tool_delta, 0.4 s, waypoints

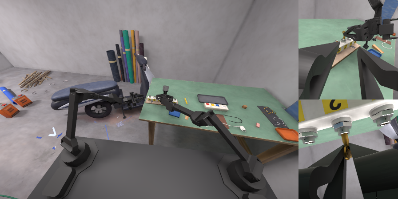R 154 618 751, 19 45 87, -98 1 20, 5. L -58 567 674, 94 6 34, 34 0 -94, 26. Camera 1514, 0 66 75, 100 0 0

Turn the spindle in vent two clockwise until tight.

R504500502500499500497 L499500499499500500500
